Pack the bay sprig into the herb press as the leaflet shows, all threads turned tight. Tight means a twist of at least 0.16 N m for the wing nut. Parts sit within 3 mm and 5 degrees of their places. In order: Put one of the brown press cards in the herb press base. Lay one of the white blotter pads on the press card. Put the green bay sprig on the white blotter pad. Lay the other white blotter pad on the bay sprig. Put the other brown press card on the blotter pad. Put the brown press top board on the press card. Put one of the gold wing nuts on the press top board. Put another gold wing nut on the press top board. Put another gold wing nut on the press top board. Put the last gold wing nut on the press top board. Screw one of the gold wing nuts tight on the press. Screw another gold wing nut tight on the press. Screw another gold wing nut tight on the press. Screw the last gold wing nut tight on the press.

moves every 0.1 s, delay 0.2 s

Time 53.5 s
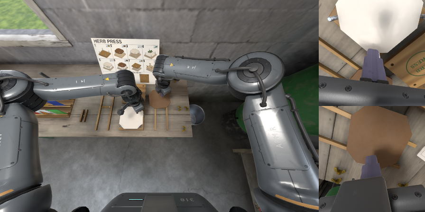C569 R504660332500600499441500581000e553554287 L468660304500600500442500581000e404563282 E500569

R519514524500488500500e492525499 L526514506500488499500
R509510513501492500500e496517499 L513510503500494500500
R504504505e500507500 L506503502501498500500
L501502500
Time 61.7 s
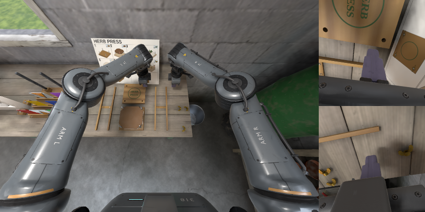C569 R523665351500600501501499600000e553571287 L473665351501600500501500600000e442568288 E500569

B482543500
B484538500
B488527500
B495512500
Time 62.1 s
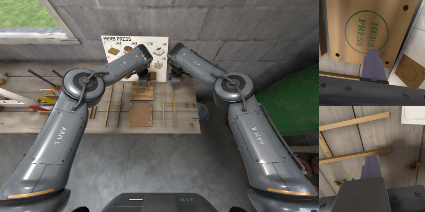C569 R522665350500600500501500600000e552572287 L472665351500600500501500600000e442568288 E500569

B500510500
B501522500
B501538500
B500546500
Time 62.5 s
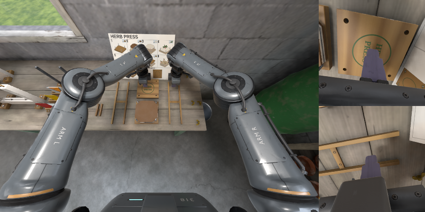C569 R522665350500600500501500600000e551572288 L472665351500600500501500600000e441568288 E500569

B500544500
L503500500500500500500 B500531500
B500514500
hold
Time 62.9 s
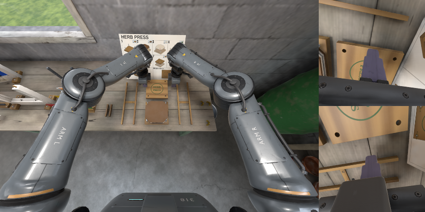C569 R522665350499600500501500600000e550572287 L472665351500600500501500600000e440568288 E500569

hold
hold
hold
L498500500
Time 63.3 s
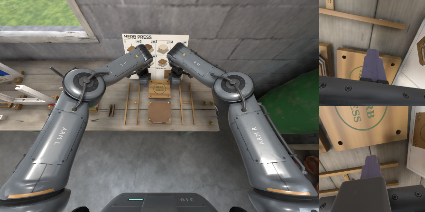C569 R523665351500600500501500600000e552572287 L473665351500600500501500600000e442568288 E500569

hold
hold
hold
R499509500 L501510500
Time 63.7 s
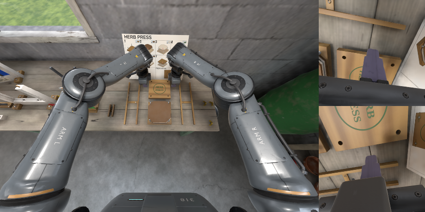C569 R522665351500600500501500600000e552572287 L472665351500600500501500600000e442568288 E500569

R498519499 L503519499
R498523498 L503523498
R499521499 L501521500
R500517501 L500517501
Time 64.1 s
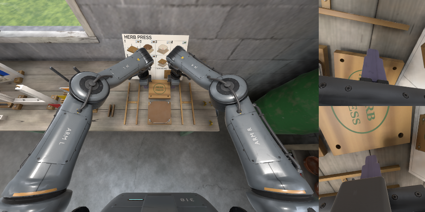C569 R522670350500600500501500600000e550574287 L473670351500600500501500600000e444571288 E500569

R499512501 L501511500
R495506500 L505506500
R492501500 L508502500
R494500500
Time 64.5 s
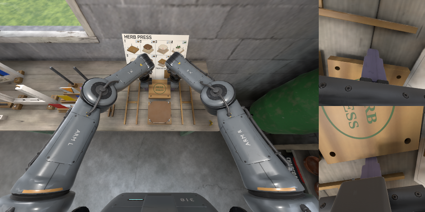C569 R521677350500600500501500600000e546580285 L474677351500600500501500600000e448577286 E500569

R493500500 L507499500
hold
hold
R493489499 L507489499
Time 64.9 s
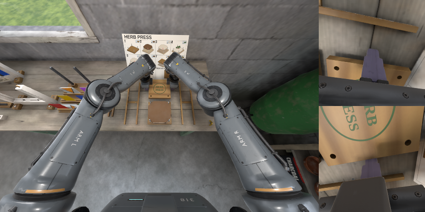C569 R521677351501600500501500600000e543581285 L474677351499600500500500600000e450578286 E500569

R493477499 L507477499
R494466498 L507465498
R493462491 L506461492
R493470476 L506469477
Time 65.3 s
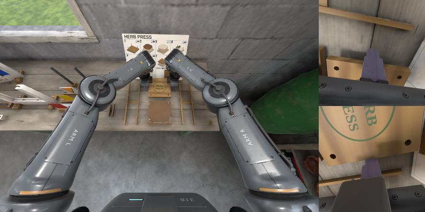C569 R521671350501600500501500600000e546578286 L474671350498600500500500600000e448575287 E500569

R493480462 L506481462e455475501
R493489452e544479498 L507490451e456482498
R494494448e536476495 L507495446e459488496
R494498445e532482495 L507497446
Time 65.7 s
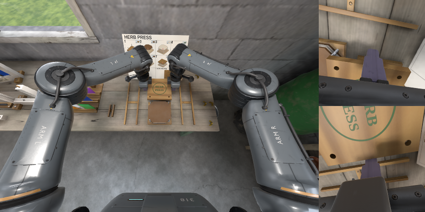C569 R521661341502600500501500600000e564568287 L474661341498600500500500600000e432563288 E500569

R494499445 L507497446
R493499448 L506498449
R493499455 L506500455
R493501470 L506501470
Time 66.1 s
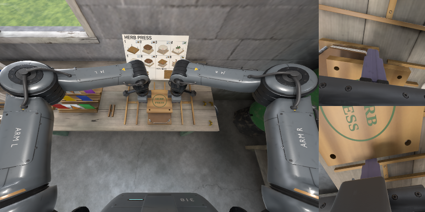C569 R521661315502600500501500600000e578562285 L474661315498600500500500600000e417560286 E500569

R494503486 L507503486
R494503495 L507502496
R494501498 L507501498
R493500498 L506500498
